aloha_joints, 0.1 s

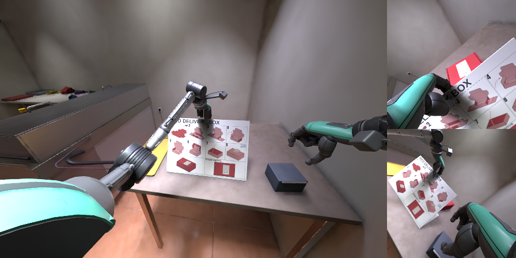R joints 51 24 -24 108 54 -84 0, 534 -60 1114, 18 19 -97, 68 68 26, 32, tips 15 14 125, 15 79 125, 6 44 74, -10 40 66, -21 39 60. L joints 62 30 -23 76 28 -90 26, 653 309 1068, 0 -5 -100, -96 -26 2, 0, tips 16 -49 122, 24 -62 124, 8 -60 125, -10 -43 56, -22 -41 51. Torso joints 296. Base. Head 31 26. Camera 112 48 1377, 73 47 -49, 52 -85 -4
[1.087, 0.517, -0.396, 1.321, 0.491, -1.567, 0.452, 0.00, 0.016, -0.049, 0.122, 0.024, -0.062, 0.124, 0.008, -0.060, 0.125, -0.010, -0.043, 0.056, -0.022, -0.041, 0.051, 0.894, 0.420, -0.423, 1.891, 0.936, -1.465, -0.006, 0.34, 0.015, 0.014, 0.125, 0.015, 0.079, 0.125, 0.006, 0.044, 0.074, -0.010, 0.040, 0.066, -0.021, 0.039, 0.060, 0.296, 0.000, 0.000, 0.000, 0.547, 0.452]

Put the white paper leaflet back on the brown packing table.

[1.097, 0.509, -0.408, 1.306, 0.464, -1.566, 0.474, 0.00, 0.016, -0.048, 0.122, 0.023, -0.063, 0.124, 0.006, -0.060, 0.125, -0.011, -0.042, 0.056, -0.021, -0.041, 0.051, 0.895, 0.420, -0.423, 1.890, 0.935, -1.466, -0.006, 0.34, 0.015, 0.014, 0.124, 0.015, 0.079, 0.125, 0.006, 0.043, 0.074, -0.010, 0.041, 0.065, -0.021, 0.039, 0.060, 0.296, 0.000, 0.000, 0.000, 0.547, 0.452]
